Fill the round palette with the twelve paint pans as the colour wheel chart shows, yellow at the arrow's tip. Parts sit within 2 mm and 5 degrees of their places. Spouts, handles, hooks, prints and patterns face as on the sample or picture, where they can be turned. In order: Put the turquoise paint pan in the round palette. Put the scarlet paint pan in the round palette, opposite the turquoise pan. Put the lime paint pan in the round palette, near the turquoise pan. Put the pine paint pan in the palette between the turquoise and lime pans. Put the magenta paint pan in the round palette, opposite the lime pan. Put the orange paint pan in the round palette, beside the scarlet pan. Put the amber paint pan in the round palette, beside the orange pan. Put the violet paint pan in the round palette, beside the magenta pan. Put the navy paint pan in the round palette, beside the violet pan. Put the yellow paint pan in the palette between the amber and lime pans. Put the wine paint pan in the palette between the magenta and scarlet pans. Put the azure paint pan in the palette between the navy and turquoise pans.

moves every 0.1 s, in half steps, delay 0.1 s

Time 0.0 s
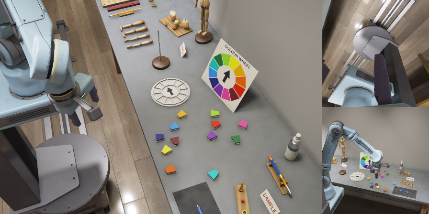C548 R436653375503600501457502410072e401554431

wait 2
R506502499500502500500
R517508498500504498500
R528514494501508496500
R537518492499510496500e536514496
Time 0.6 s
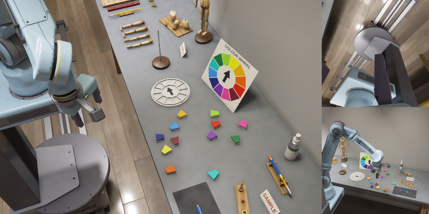C548 R439654375504600501455502410072e403554431

R545520492499512496500e547518500
R557524492497514493500e555522500
R562528489497518493500e560524499
R570530489495520493500e565530504
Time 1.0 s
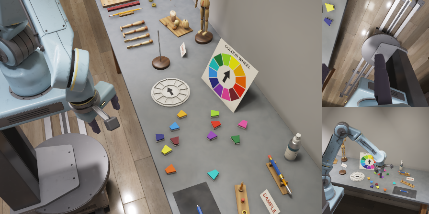C548 R449659373508600499447503415072e412558430

R578534489492520492500e571536512
R580532491490518491500e573540521
R584530492488518491500e576542527
R587528495486518489500e574546535
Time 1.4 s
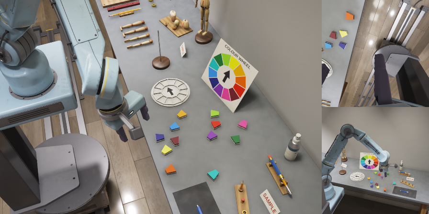C548 R466666370512599492435502424072e428566432

R590524500484518488500e574548544
R591520504482516488500e569550550
R591516506482514488500e561550555
R586512511483510486500e555550558
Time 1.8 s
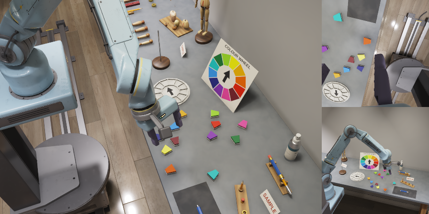C548 R486671370519596478426499433072e444576441

R582506517483508486500e546548560
R578502520483506486500e540546558
R569498520485504486500e531540554
R561496522487504487500e524534548
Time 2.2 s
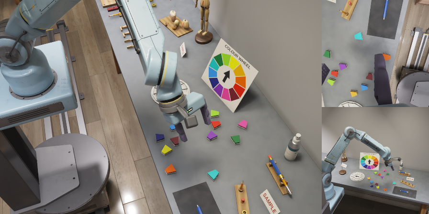C548 R503672373526590465422499438072e454587454

R550496522488502489500e517528541
R539496517492500492500e513522532
R526498512493500494500
R515498507
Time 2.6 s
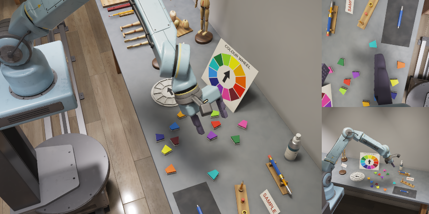C548 R514671377532585458421500439072e459594463

hold
hold
R500504500500500498466
R502520500
